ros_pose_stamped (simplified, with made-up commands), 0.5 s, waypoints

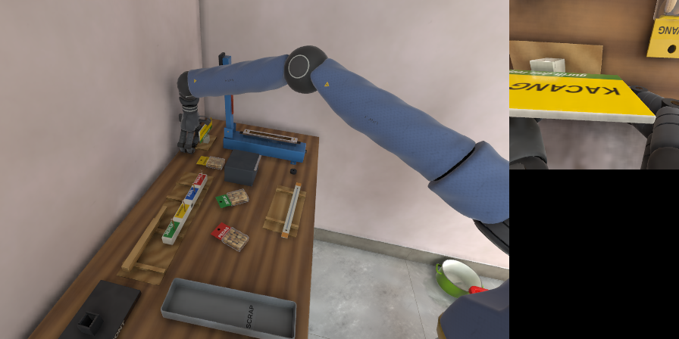R 728 -1016 3, 2 -2 -100, 40 92 -1, 46, tips 0 -35 159, 15 33 160, -15 33 160. Base. Camera 683 -2 679, -19 -76 -62, -98 18 7
pose: {position: {x: 0.7275, y: -1.0155, z: 0.0034}, orientation: {x: 0.203, y: 0.979, z: -0.008, w: 0.011}}
gripper: {position: 0.0458}
thumb: {thumb_x: 0.0000, thumb_y: -0.0353, thumb_z: 0.1591}
index: {index_x: 0.0152, index_y: 0.0329, index_z: 0.1599}
middle: {middle_x: -0.0152, middle_y: 0.0331, middle_z: 0.1602}
base: {forward: 0.0000, left: 0.0000, turn_left: 0.000}

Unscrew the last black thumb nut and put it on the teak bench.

pose: {position: {x: 0.7303, y: -1.0099, z: 0.0052}, orientation: {x: 0.203, y: 0.979, z: -0.008, w: 0.011}}
gripper: {position: 0.0337}
thumb: {thumb_x: 0.0000, thumb_y: -0.0293, thumb_z: 0.1577}
index: {index_x: 0.0152, index_y: 0.0285, index_z: 0.1593}
middle: {middle_x: -0.0152, middle_y: 0.0279, middle_z: 0.1592}
base: {forward: 0.0001, left: -0.0001, turn_left: 0.000}
